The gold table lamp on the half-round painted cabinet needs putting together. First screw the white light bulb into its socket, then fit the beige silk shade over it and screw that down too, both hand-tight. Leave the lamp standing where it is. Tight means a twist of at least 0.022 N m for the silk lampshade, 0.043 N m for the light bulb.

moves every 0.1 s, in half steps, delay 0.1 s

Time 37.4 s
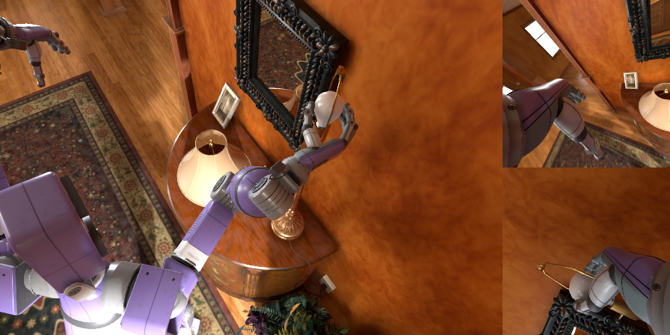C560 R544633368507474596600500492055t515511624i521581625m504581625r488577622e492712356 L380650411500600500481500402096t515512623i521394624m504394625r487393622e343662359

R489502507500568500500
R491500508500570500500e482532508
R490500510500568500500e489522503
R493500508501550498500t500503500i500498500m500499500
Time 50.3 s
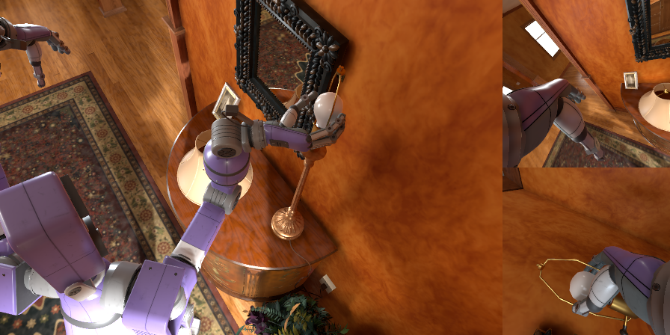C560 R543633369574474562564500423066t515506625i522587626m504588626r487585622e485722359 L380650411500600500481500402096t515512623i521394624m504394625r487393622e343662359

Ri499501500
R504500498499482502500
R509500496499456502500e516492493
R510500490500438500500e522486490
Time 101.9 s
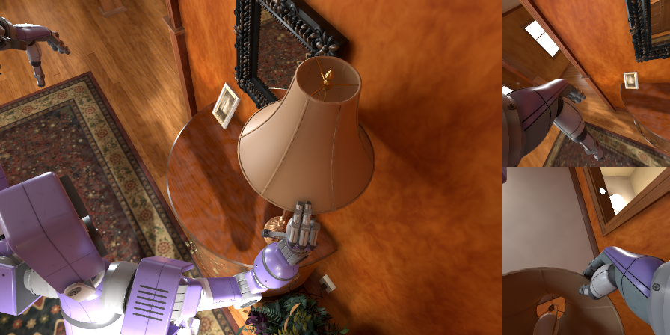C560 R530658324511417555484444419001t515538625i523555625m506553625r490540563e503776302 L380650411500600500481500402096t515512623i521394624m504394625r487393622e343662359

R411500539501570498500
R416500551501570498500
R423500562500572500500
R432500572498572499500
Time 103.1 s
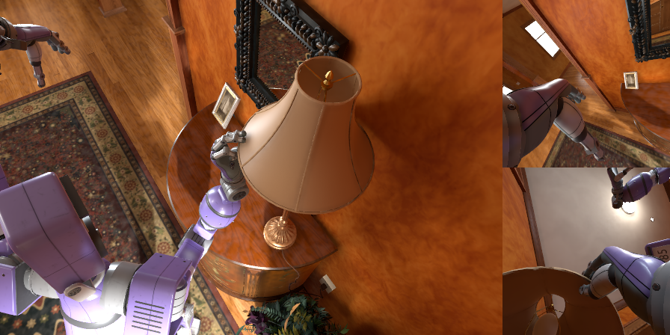C560 R500658368555417488419444517001t515538625i523554625m506553625r490540563e462774340 L380650411500600500481500402096t515512623i521394624m504394625r487393622e343662359

R517502556498540499500t500501500i501500500e507478520
R508500523498516499500t500499500i500501500m500501500e506492506
Ri500502500m500502500e505500498
Rt500499499i499503500m500503500
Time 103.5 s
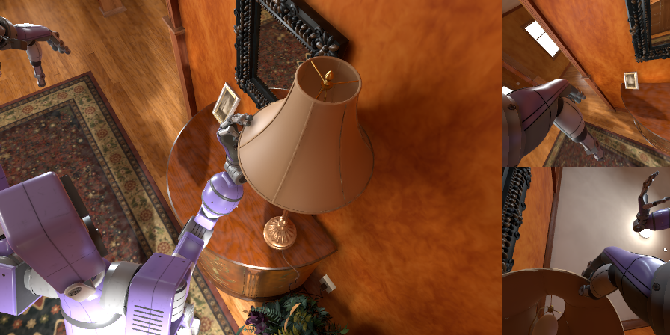C560 R503658377550417475425444537003t515536625i524555625m506553625r490540563e462769345 L380650411500600500481500402096t515512623i521394624m504394625r487393622e343662359

Rt500498499i500503500m500503500
Rt500495499i500506500m500507500r500500501
Rt500495500m500507500r500500502
Ri500504500
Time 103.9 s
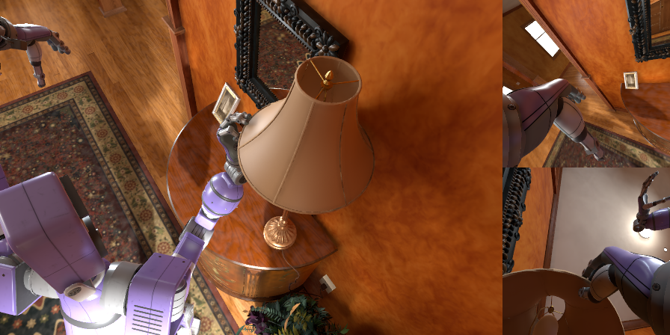C560 R503658377550417476425445537011t515533624i523560625m506559625r490540563e462769345 L380650411500600500481500402096t515512623i521394624m504394625r487393622e343662359

Rt500499500r500500502
R498500495500496500500
R488500461500472500500r500500501e527528469
R478500425500444500500e546546443
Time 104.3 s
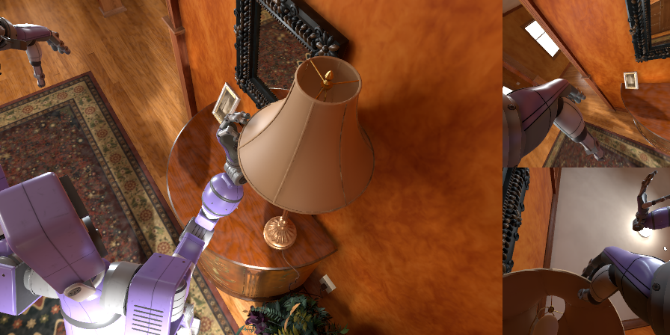C560 R503658376551417477424444535016t515531624i523562625m506562625r490540565e463769345 L380650411500600500481500402096t515512623i521394624m504394625r487393622e343662359

R478500405500428500500e555548432
R489500402500428500500
R503502405500430500500
R515500405502428501500
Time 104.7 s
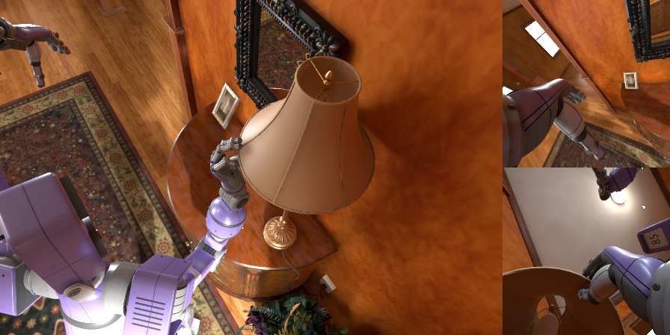C560 R500658357556417505417444494016t515531624i523562625m506562625r490540566e473778332 L380650411500600500481500402096t515512623i521394624m504394625r487393622e343662359

R529500408502428501500
R541500411502428501500
R554500418502430501500
R563500425502430501500
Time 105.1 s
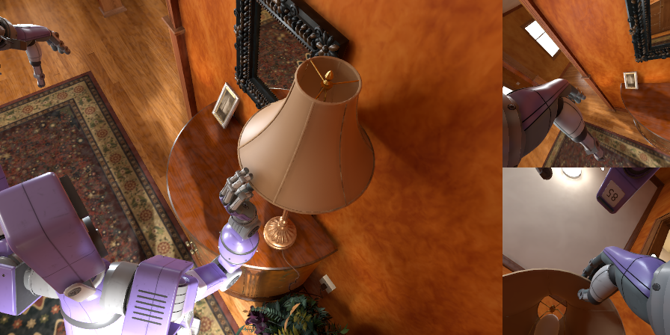C560 R506658339545417533432444453016t515531624i523562625m506562625r490540566e486781317 L380650411500600500481500402096t515512623i521394624m504394625r487393622e343662359

R573500436502430501500
R583500443502428501500
R592500451501428503500
R597500463501430503500
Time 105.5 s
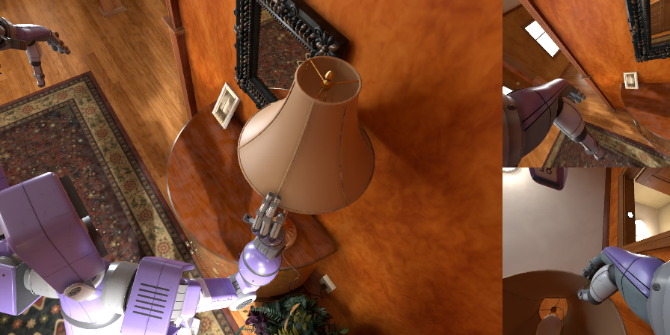C560 R520658327522417552465444425016t515531624i523562625m506562625r490540566e498780302 L380650411500600500481500402096t515512623i521394624m504394625r487393622e343662359

R601500477502430504500e551462451
R602500491502430504500e549456461
R603502505501430503500e553448468
R596502513501434503500t500502500i500498500m500498500e552444474
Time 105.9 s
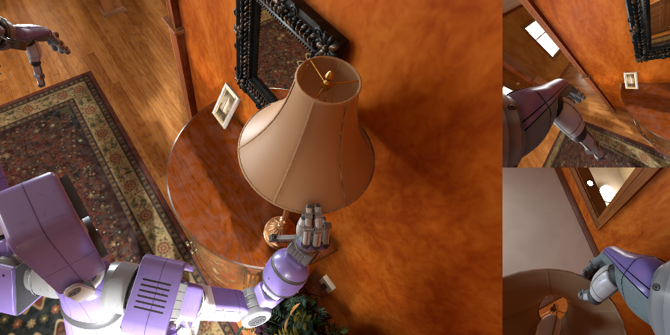C560 R539658324494418556507443418016t515531624i523562625m506562625r490540566e510772290 L380650411500600500481500402096t515512623i521394624m504394625r487393622e343662359

R564502509501458503500t500505500i500496500m500496500
R524500502i500496500m500496500
Rt500504500i500496500m500496500
Rt500499500i500496500m500496500
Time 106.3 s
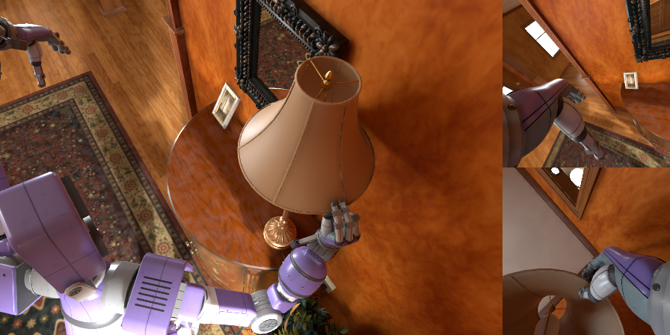C560 R549658325480418553528443423009t515534624i523559625m506558625r490540566e517764286 L380650411500600500481500402096t515512623i521394624m504394625r487393622e343662359

Rt500499500i500495500m500496500
Ri500495500m500495500
Ri500495500m500495500
Rt500504499i500499499m500499499
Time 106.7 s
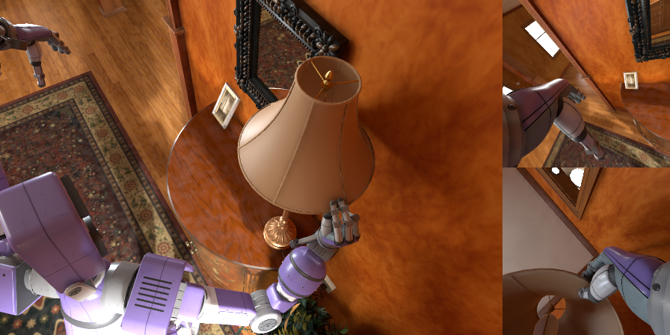C560 R549658325481417553528444422004t515534624i524553625m506553625r490540566e517764286 L380650411500600500481500402096t515512623i521394624m504394625r487393622e343662359

Rt500505499i500499499r500500499
Rt500501500m500501500r500500501
Rt500503499i500499500m500498500r500500499
hold
Rr500500497
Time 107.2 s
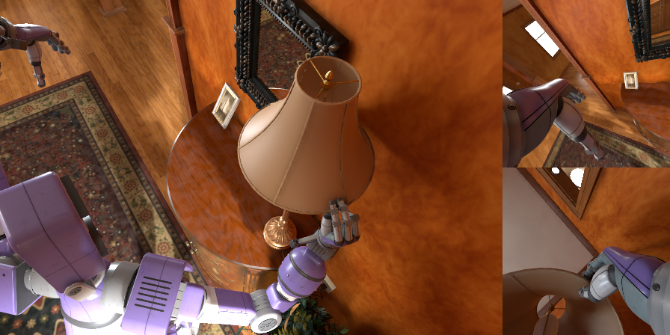C560 R549658325481417553528444422001t515535624i524551625m506552625r490540565e517764286 L380650411500600500481500402096t515512623i521394624m504394625r487393622e343662359

hold
hold
R463500493503530499500
R425500487503558499500
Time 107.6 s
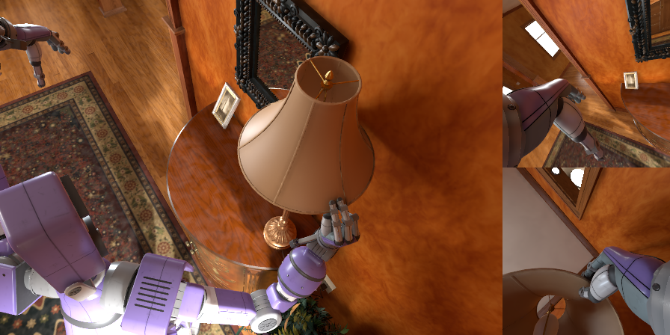C560 R548658325482417554526444422001t514535624i523551625m506552625r490540563e517764286 L380650411500600500481500402096t515512623i521394624m504394625r487393622e343662359

R404500491500570500500t501502500
R400500503500572500500i500499500
R405500517500572500500
R409500531500572500500
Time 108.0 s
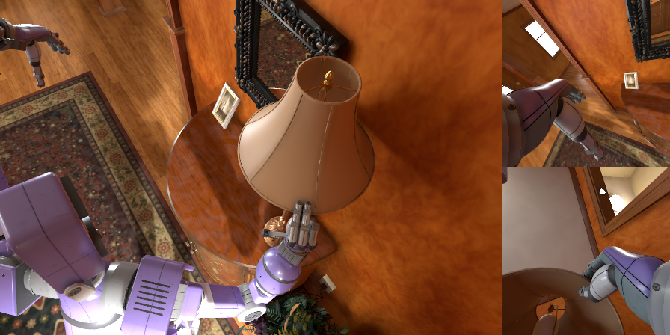C560 R529658324511417554484444418001t515536624i524551625m506552625r490540563e506775294 L380650411500600500481500402096t515512623i521394624m504394625r487393622e343662359

R414500543501570498500
R415500553499572497500
R424500565498572499500
R436500572498572499500
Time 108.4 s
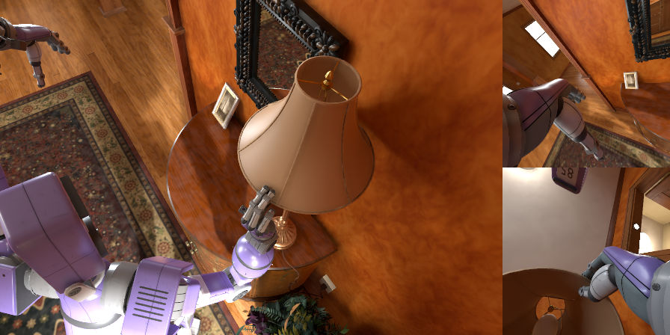C560 R512658333537417541445444437001t515536624i524551625m506552625r490540563e494781308 L380650411500600500481500402096t515512623i521394624m504394625r487393622e343662359

R445500581498572499500
R454500589498572499500
R466500596498572499500
R478500600498572499500
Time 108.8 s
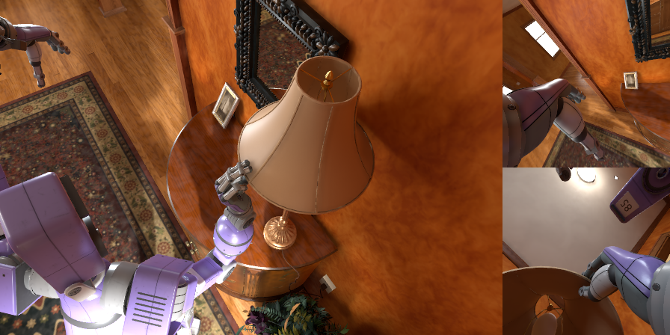C560 R502658348554417517422444473001t515536624i524551625m506552625r490540563e481781323 L380650411500600500481500402096t515512623i521394624m504394625r487393622e343662359

R492500603498572499500
R504500603498570499500
R518500602497572501500
R526500595497566501500t500501500m500499500e477456549
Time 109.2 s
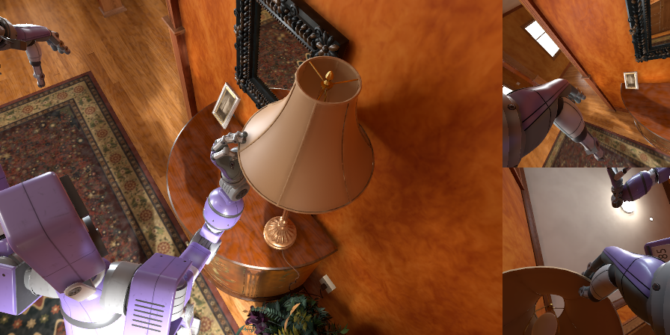C560 R500658367555417487419444516001t515535624i524551625m506552625r490540563e469776337 L380650411500600500481500402096t515512623i521394624m504394625r487393622e343662359

R520500562498542499500e499472527
R510500524498516499500t500500499i500501500m500501500
Rt500500499i500502500m500502500
Rt500498500i500503500m500503500
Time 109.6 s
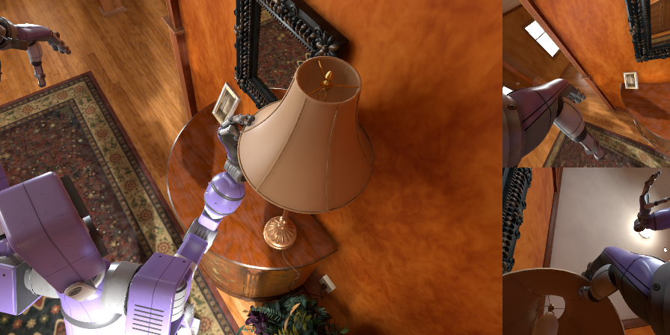C560 R504658377550417474426444537002t515535624i524551625m506552625r490540563e466769344 L380650411500600500481500402096t515512623i521394624m504394625r487393622e343662359

Rt500497500i500503500m500503500
Rt500494500i500508500m500508500r500500501
Rt500495500i500509500m500508500r500500502
Rt500498500
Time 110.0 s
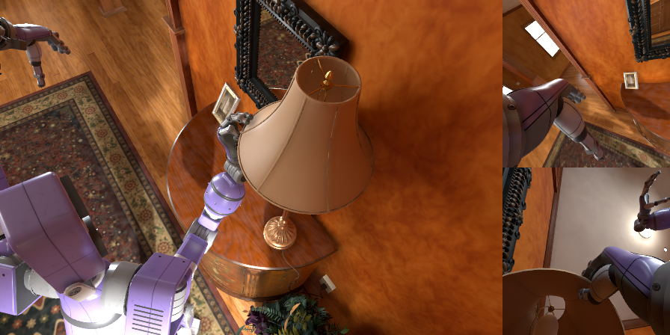C560 R503658377550417474426444537012t515530624i524557625m506558625r490540563e466769344 L380650411500600500481500402096t515512623i521394624m504394625r487393622e343662359

Rt500502500r500500502
R497500494500496500500
R487502463500470500500
R477502427500444500500
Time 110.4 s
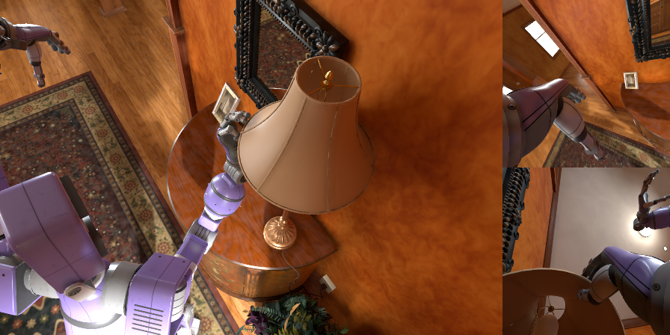C560 R503658376551417476425444534017t515530624i524562625m506562625r490540565e466770344 L380650411500600500481500402096t515512623i521394624m504394625r487393622e343662359

R481500404500430500500
R491500403500430500500
R503502405501428498500
R515502405501426498500
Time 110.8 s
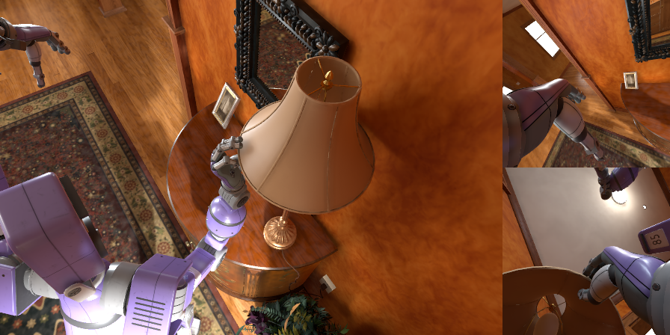C560 R500658358556417504418444494016t515531624i524562625m506562625r490540566e474778332 L380650411500600500481500402096t515512623i521394624m504394625r487393622e343662359

R529500408501430498500
R540500410502430501500
R552500417502428501500
R562500427502430501500
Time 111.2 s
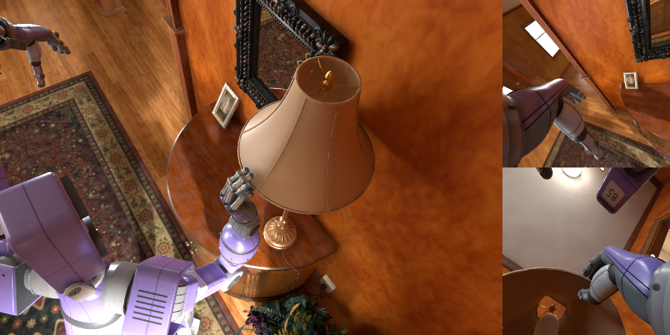C560 R506658340546417532432444453016t515531624i524562625m506562625r490540566e487781317 L380650411500600500481500402096t515512623i521394624m504394625r487393622e343662359

R574500434502428501500
R584500442502428501500
R591500453502430501500
R599500464502428501500
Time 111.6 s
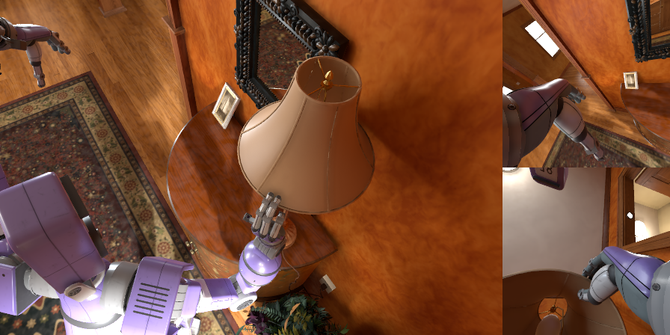C560 R518658329526417550459444428016t515531624i524562625m506562625r490540566e499779302 L380650411500600500481500402096t515512623i521394624m504394625r487393622e343662359

R602502478502428504500
R603502489501430503500
R604502504501430503500
R597500511502434501500t500503500i500499500m500498500
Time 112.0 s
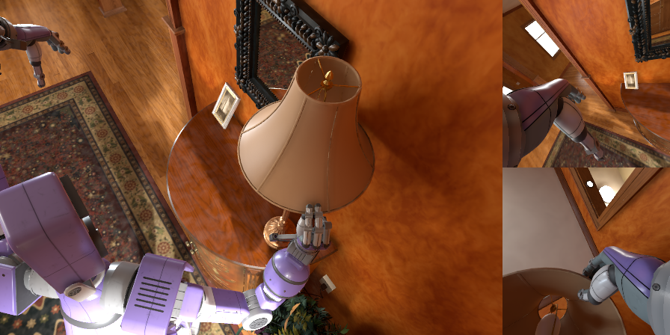C560 R539658324494417556507444418016t515531624i524562625m506562625r490540566e511771288 L380650411500600500481500402096t515512623i521394624m504394625r487393622e343662359

R563502510502458501500t500505500i500497500m500495500
R525502505501486503500
Rt500504500i500497500m500495500
Rt500504500i500496500m500495500
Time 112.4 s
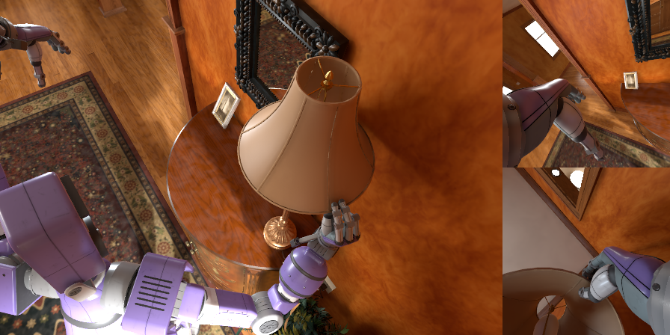C560 R549658326481417552528444422008t515535624i524560625m506558625r490540566e518763284 L380650411500600500481500402096t515512623i521394624m504394625r487393622e343662359

R501500498t500504500m500495500
R501500498500500500500t500499500i500496500m500495500
Ri500496501
Ri500496501
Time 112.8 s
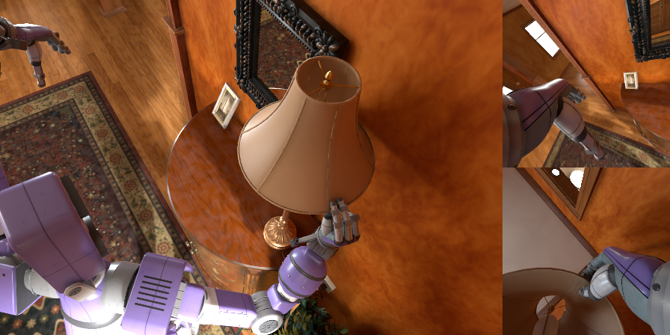C560 R549658325481417552528444422003t515536625i524555625m506552625r490540566e517763285 L380650411500600500481500402096t515512623i521394624m504394625r487393622e343662359

Rt500502500i500496500
Rt500505499i500499499m500499499r500500499
Rr500500498
Rt500506499i499499499m500497499
